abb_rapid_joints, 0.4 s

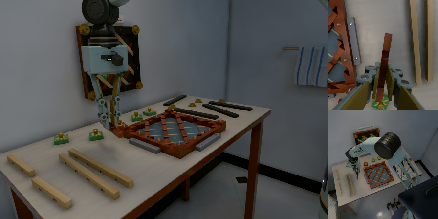R joints -34 39 96 1 44 48, 707 457 105, 1 2 -100, 25 97 2, 15. Torso joints 23. Base. Camera 92 876 359, 64 -71 -29, -75 -66 -3
MoveAbsJ [-33.8,39.3,95.9,0.8,43.5,47.8], vmax, fine, tool0;
g_MoveTo 14.5;
Set_torso [23.1];
Set_base [0.0,0.0,0.0];

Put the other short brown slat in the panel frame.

MoveAbsJ [-30.0,34.2,107.1,-0.3,38.6,53.8], vmax, fine, tool0;
g_MoveTo 0.0;
Set_base [-0.1,0.0,0.0];
